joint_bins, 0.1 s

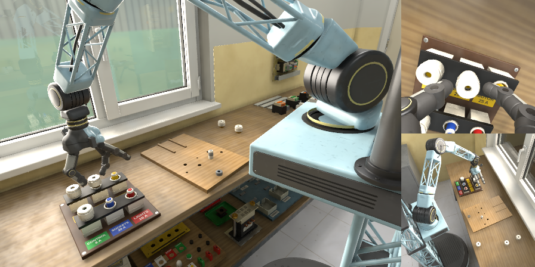R joints -51 52 -29 93 34 44 91, 680 368 102, 0 0 -100, 8 -100 0, 47, tips 0 -36 175, 30 125 157, 0 34 178, -30 125 157. Torso joints 550. Camera -50 644 544, 60 -69 -41, -77 -64 -5

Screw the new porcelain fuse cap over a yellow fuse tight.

133 127 136 127 118 126 98 79 128 128 128 128 128 128 128 128 128 128 128 128 128
